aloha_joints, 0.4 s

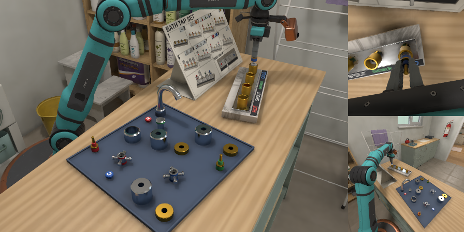R joints -9 22 70 0 88 27, 870 121 121, 0 0 -100, 32 95 0, 13. Base. Camera 567 -1078 652, -2 82 -58, 100 2 -1
[-0.148, 0.385, 1.221, 0.001, 1.533, 0.471, 0.12, 0.000, 0.000, 0.000]

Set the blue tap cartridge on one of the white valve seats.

[-0.147, 0.386, 1.239, -0.001, 1.514, 0.469, 0.00, 0.000, 0.000, 0.000]
